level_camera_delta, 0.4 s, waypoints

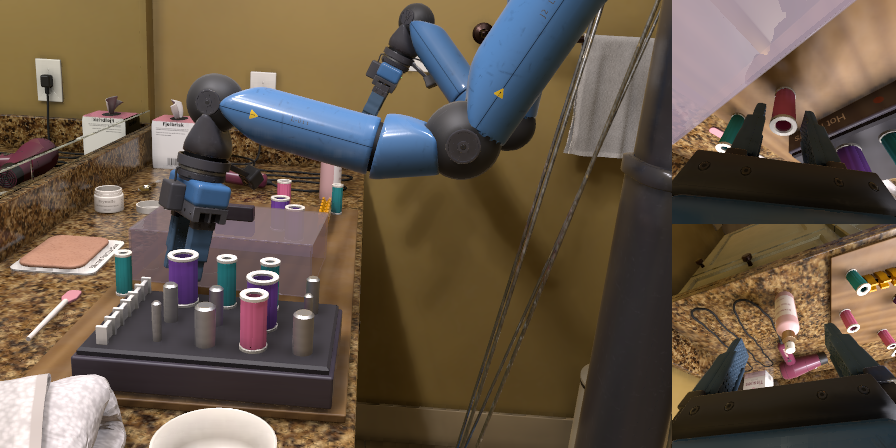R 82 203 1483, -39 92 6, -16 0 -99, 94. L -189 332 855, -17 98 -12, 58 0 -82, 44. Base. Camera 399, 2 29 96, 100 -6 0

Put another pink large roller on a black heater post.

R500500500 L500499500500500500478 B500500500
